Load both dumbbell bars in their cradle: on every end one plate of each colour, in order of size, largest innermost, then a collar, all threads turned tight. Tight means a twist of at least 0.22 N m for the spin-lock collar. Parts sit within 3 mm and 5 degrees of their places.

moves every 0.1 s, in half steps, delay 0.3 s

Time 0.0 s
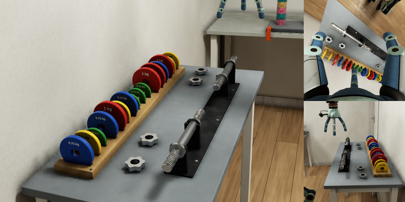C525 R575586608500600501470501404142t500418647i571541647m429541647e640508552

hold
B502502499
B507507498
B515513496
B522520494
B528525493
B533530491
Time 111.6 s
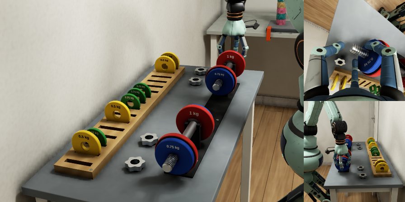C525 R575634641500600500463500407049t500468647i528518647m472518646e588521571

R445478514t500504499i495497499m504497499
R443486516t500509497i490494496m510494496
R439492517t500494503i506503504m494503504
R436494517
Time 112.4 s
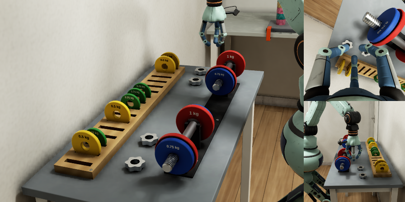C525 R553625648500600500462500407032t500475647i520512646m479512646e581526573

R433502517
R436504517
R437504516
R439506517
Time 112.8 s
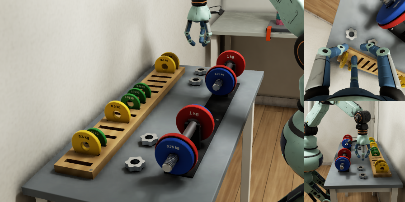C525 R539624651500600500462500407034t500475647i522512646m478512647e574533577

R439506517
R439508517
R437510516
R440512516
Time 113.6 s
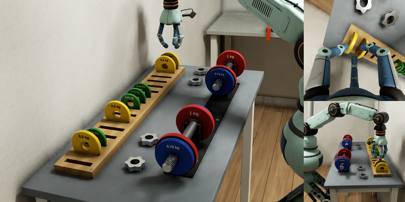C525 R513628658500600500462500407034t500475647i522512646m478512647e561556586

R500500500
hold
hold
hold
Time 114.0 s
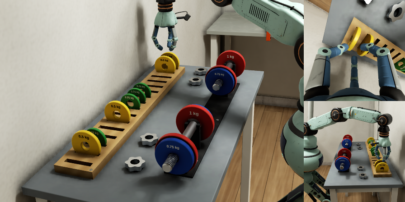C525 R510630659500600500462500407034t500475647i522512646m478512647e560562587

hold
hold
R500502500
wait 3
R503520500
R504538499t500506500i496498500m505497500
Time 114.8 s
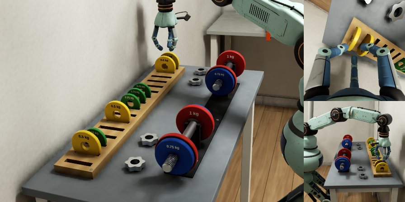C525 R510630659500600500462500407034t500475647i522512646m478512647e560561587

R504544499
R500540500t500506500i496498500m505497500
R500524500t500506500i496498500m505497500
R500508500t500501500i496498500m505497500
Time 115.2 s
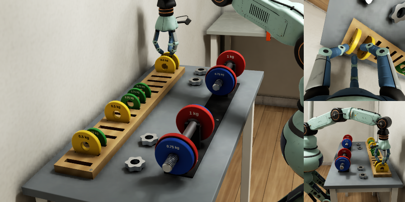C525 R511636659500600500462500407027t500479647i519511647m482510647e560562588

Ri496497500m505497500
Ri496497500m506497499
Ri496497500m506497499
Ri495498500m505497499
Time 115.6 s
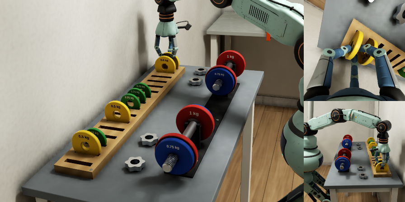C525 R510640659500600500462500407018t500481647i515509647m487508647e559563588

Ri495498500m504497500
Ri495497500m504497500
Ri495497499m500499499
Ri495496499
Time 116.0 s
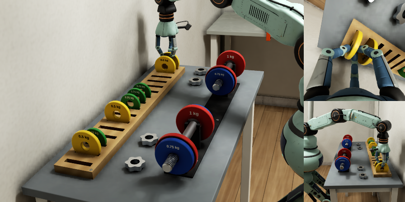C525 R510640659500600500462500407012t500480647i510506647m492506647e559563588

Rt500509496i493495495m509494494
Rt500520490i481488485m523486484
Rt500529483i470482471m532481472
Rt500530482i468481469m533480469
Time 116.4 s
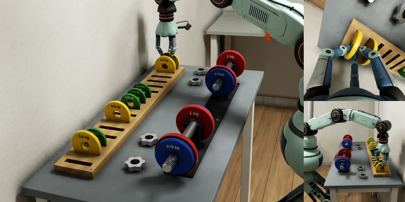C525 R510640659500600500462500407008t500480647i506505647m493505646e559563588

hold
hold
hold
hold
R500496500
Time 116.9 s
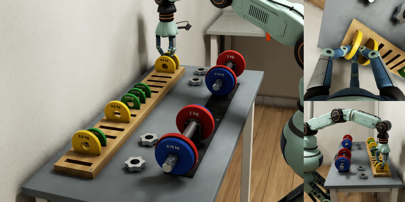C525 R510640659500600500462500407004t500482646i506504646m496504645e559563588

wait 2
R501470499
R504444499
R520440498
R537452498
R551466498
R558478497
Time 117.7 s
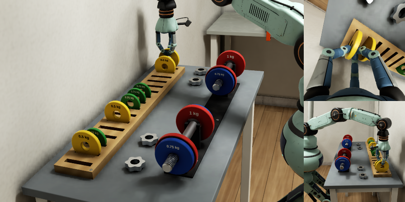C525 R511633659499600500462500407004t500482646i506504646m496504645e561558587

R561484497
R560486496
R560488496
R562490496
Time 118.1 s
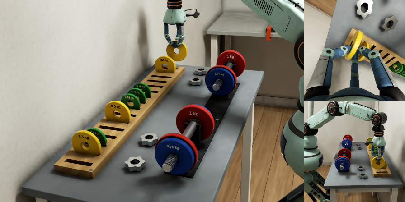C525 R522627658499600500462500407004t500482646i506504646m496504645e567546584

R564492497
R562492496
R561492494
R561492494
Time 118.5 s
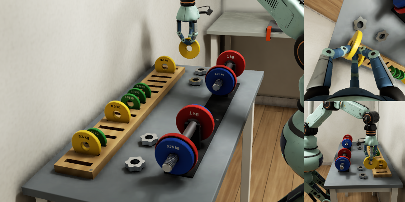C525 R536625658499600500462500407004t500482646i506504646m496504645e574538582

R561494494
R561494494
R561496494
R561496494
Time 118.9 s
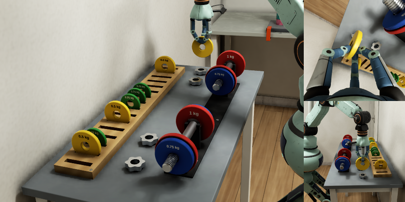C525 R549624657499600500462500407004t500482646i506504646m496504645e580532579

R561498491
R557498490
R550502488
R541504488
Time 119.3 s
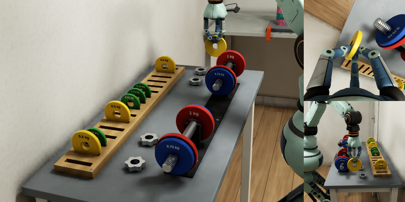C525 R563624656499600500462500407004t500482646i506504646m496504645e585527577

R524502491
hold
hold
hold
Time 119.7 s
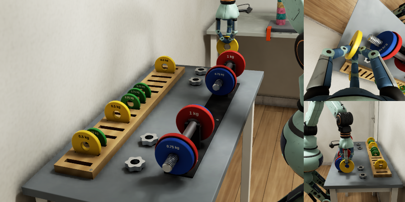C525 R573625653500600500462500407004t500482646i506504646m496504645e588525576

hold
R510514482
R521530466501502499500
R521532458501504499500
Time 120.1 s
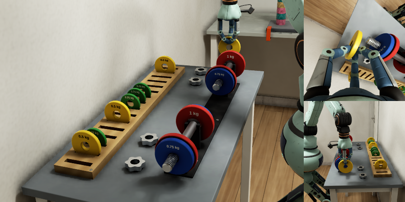C525 R573625653500600500462500407004t500482646i506504646m496504645e588525576

R516526459501504499500
R505514468
R495502474
R492498477
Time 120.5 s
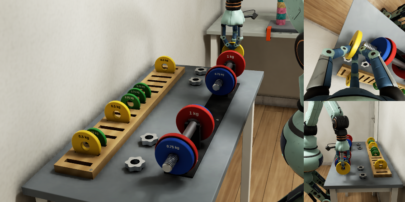C525 R577632646500600501461501408004t500482646i506504646m496504645e589522573

R492496480
R491496473
R487496469
R492498477
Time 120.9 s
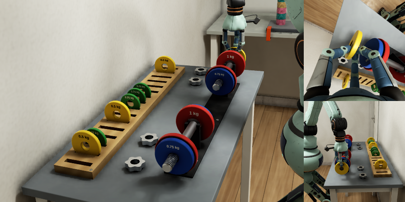C525 R576633641501600501460501408004t500482646i506504646m496504645e588520570

R497496491
hold
hold
R499500499t500521488i476486480m523485480
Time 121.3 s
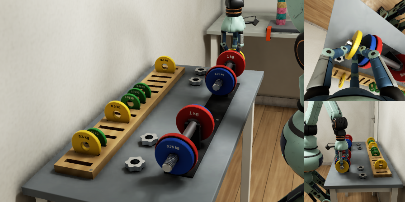C525 R574633636501600501461501408004t500482647i506503646m496504645e588518567

Rt500507497i492496495m508495495
R501500499t500499500i501501500m499501500
Rt500497500i502502500m497502500
Rt500496500i505504500m495503500
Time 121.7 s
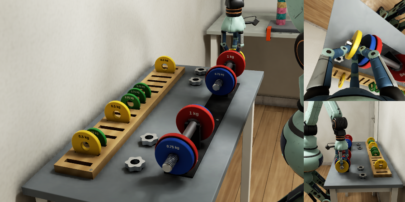C525 R574633636501600501461501408004t500481647i506503646m496504645e588518567

Rt500495499i511507500m488507500
Ri512509500m486508500
Rt500501500i512509501m486508501
R499496496t500505500i509509501m490506501
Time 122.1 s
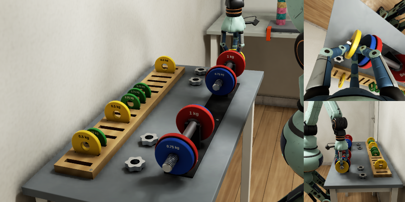C525 R574633636500600501461501408012t500477647i509504645m492505645e588518567

R499474496t500505500i507509502m494504502
R503458503500500500500t500492500i514514501m487509501
R512464527500498500500t500482500i519516499m484510500
R521482554499498501500t500484500i512508500m491505500
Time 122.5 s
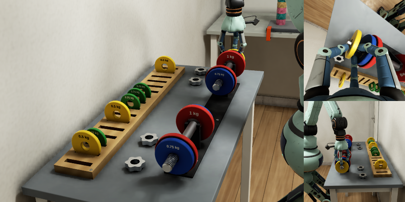C525 R574632636501600501461501408031t500477647i522509645m478511646e588517566

R526508564499498501500t500493500i502500500m498501500
R523528556499498501500i496496501m502499500
R512550530500498500500m502499500
R503566506i498498500
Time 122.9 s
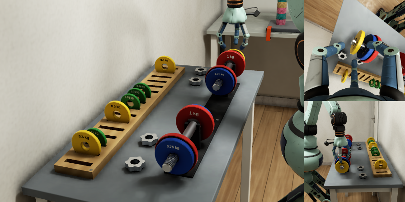C525 R577626644500600500462500408066t500462647i537524646m465520646e590520571

R496566490
R493550481
R489526474500500500500
R487508469
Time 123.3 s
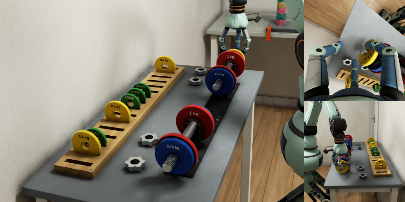C525 R579637649500600500463500407061t500462647i533520646m467519647e589526578

R487500466m501501500
R489500469
R493500481i499501501
hold
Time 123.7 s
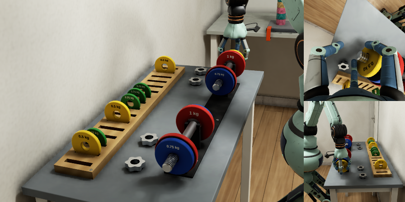C525 R577642643500600500463500407060t500462647i533519646m466518647e588524575

Ri500505501m502504500
Ri500506500m502505500
R500496497i500507500
R504478510m502506500
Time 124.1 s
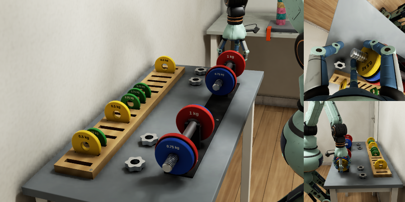C525 R576642641500600500463500407058t500462647i533514647m467516646e588523574

R504458521t500508499i492501500m508500500
R487442527t500503500i497500500m502499500
R466438525t500510497i488492496m511492496
R449454519t500505500i496497500m503497500
R442472512i498498501m502498501
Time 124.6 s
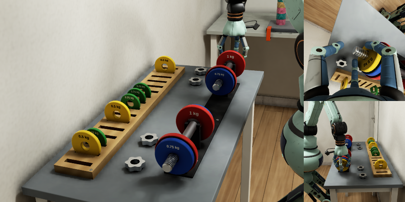C525 R576636643500600500463500407053t500466647i530518647m471519646e588522573

R439484509t500502501i499499502m500499502
R438488507t500503501i498498501m503498501
R436490506t500510497i488493495m512493495
R436492503t500520492i476486487m524486488
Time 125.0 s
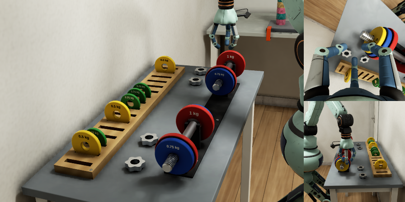C525 R565627647500600500463500407041t500471646i525515646m475515646e584524573

R436494503t500499501i501501501m499501501
R436496503
R436498503t500489504
R435500501
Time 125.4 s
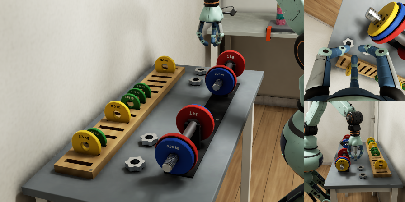C525 R551625648500600500463500407007t500486642i509505640m491505640e579527574

R434502500
R435502499
R435504499
R435504499
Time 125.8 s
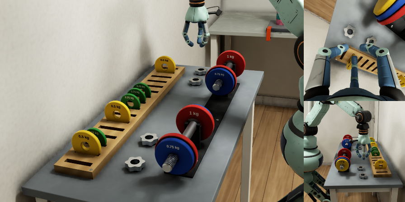C525 R537624648500600500463500407033t500475647i521512647m479512646e573532576

R438506499
R438508499
R438510499
R441512499500500500500
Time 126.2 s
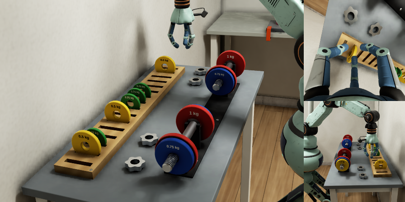C525 R522625648500600500463500407034t500475647i521513647m479513647e566539577

R448518497
R462520498
R479512498
hold
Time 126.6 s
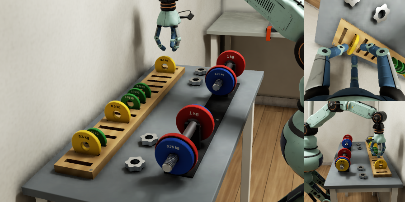C525 R509628647500600500463500407034t500475647i521513647m479513647e560548579

hold
hold
hold
hold
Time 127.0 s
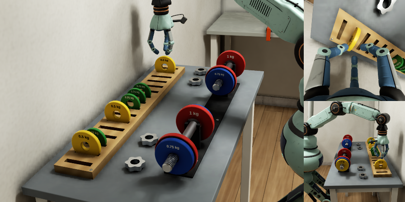C525 R506630647500600500463500407034t500475647i521513647m479513647e558550580

hold
R500502500
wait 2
R500502500
R500518500
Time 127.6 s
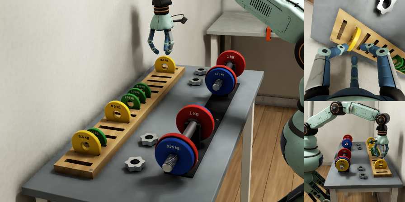C525 R506630647500600500463500407034t500475647i521513647m479513647e558550580

R500536500t500505500i495497500m504497500
R500544500
R500540500t500505500i495497500m504497500
R500524500t500505500i495497500m504497500
Rt500505500i495497500m504498500
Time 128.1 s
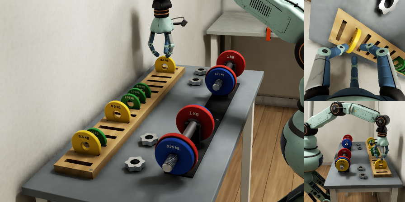C525 R506635647500600500463500407029t500477647i519511647m480511647e557552580

R500502500t500499500i495497500m505498500
Rt500498500i495497500m505498500
R500500500i494496500m505497500
Ri494496500m505497500
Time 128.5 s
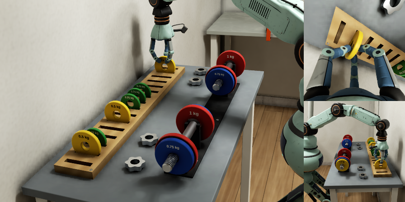C525 R506639647500600500463500407018t500482647i514508647m485509647e557553581

Ri498499499m505497500
Rm505497500
Rm506496500
Rt500512495i485490491m513492491
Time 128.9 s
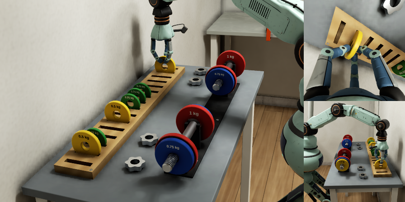C525 R506640647500600500463500407012t500479647i508505648m490506647e557553581

Rt500522488i473483479m525485478
Rt500530482i466480468m532481467
hold
Rm531482469
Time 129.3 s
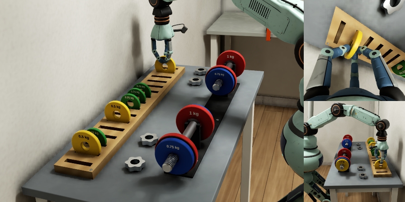C525 R506640647500600500463500407006t500481647i506504646m495504647e557553581

hold
hold
hold
hold
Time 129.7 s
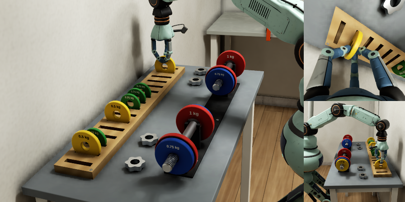C525 R506640647500600500463500407004t500482646i505504645m495503646e557553581

R500496500
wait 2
R500470500
R502444496
R505442476
R509456452
R510470441
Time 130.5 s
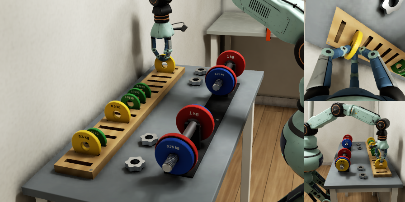C525 R506634647500600500463500407004t500482646i505504645m495503646e558551580

R510480435
R511486431
R513486430
R513488430
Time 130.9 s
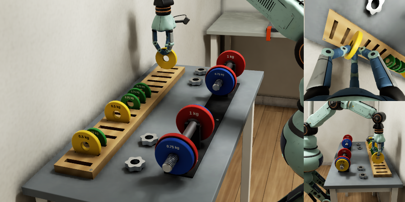C525 R508628635500600500463500407004t500482646i505504645m495503646e561538571

R513490432
R513492432
R511492431
R511492425
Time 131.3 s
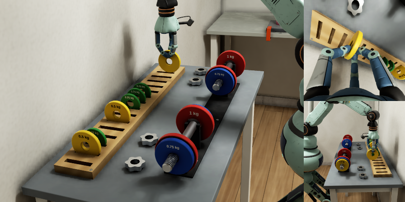C525 R510626620500600500463500407004t500482646i505504645m495503646e564527561

R513492421
R514492425
R514492431
R511494431
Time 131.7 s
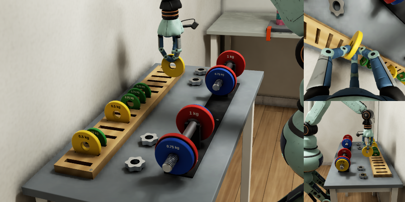C525 R513625604500600500463500407004t500482646i505504645m495503646e568519552

R511494425
R513494424
R516494424
R514496428
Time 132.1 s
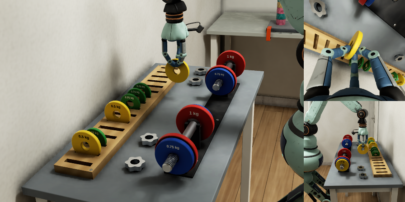C525 R516624588500600500463500407004t500482646i504504645m495503646e573513543

R513496432
R511496428
R513496424
R513496427
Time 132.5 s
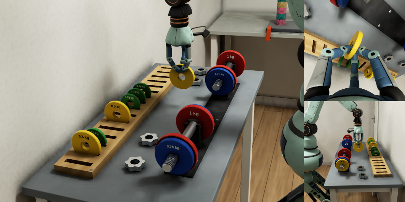C525 R519624572499600500463500407004t500482646i504504645m495503646e578508536

R513496430
R513498435
R513498438
R511500439
